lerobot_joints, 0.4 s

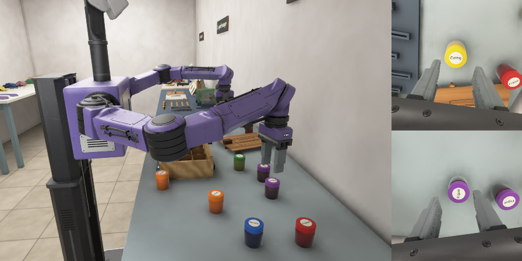R joints 87 52 104 78 -49 -127 58, 579 -344 104, 0 0 -100, -21 98 0, 51. L joints 108 46 73 76 -42 -108 -30, 595 303 105, 1 0 -100, 100 -5 1, 51. Torso joints 693. Base. Camera 257 -1004 434, 13 94 -30, 99 -14 -1
{"right_j1.pos": 87.2, "right_j2.pos": 52.4, "right_j3.pos": 104.4, "right_j4.pos": 78.3, "right_j5.pos": -48.9, "right_j6.pos": -127.0, "right_j7.pos": 58.2, "right_grip.pos": 54, "left_j1.pos": 108.0, "left_j2.pos": 45.8, "left_j3.pos": 73.0, "left_j4.pos": 75.5, "left_j5.pos": -42.5, "left_j6.pos": -108.1, "left_j7.pos": -30.3, "left_grip.pos": 54, "t1.pos": 693.5, "forward.pos": 0.0, "left.pos": 0.0, "turn_left.pos": 0.0}

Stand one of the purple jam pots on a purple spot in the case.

{"right_j1.pos": 85.2, "right_j2.pos": 52.7, "right_j3.pos": 104.3, "right_j4.pos": 79.0, "right_j5.pos": -51.5, "right_j6.pos": -124.0, "right_j7.pos": 56.6, "right_grip.pos": 54, "left_j1.pos": 107.9, "left_j2.pos": 45.7, "left_j3.pos": 73.0, "left_j4.pos": 75.4, "left_j5.pos": -42.4, "left_j6.pos": -108.1, "left_j7.pos": -30.3, "left_grip.pos": 54, "t1.pos": 693.5, "forward.pos": -0.1, "left.pos": 0.0, "turn_left.pos": 0.0}
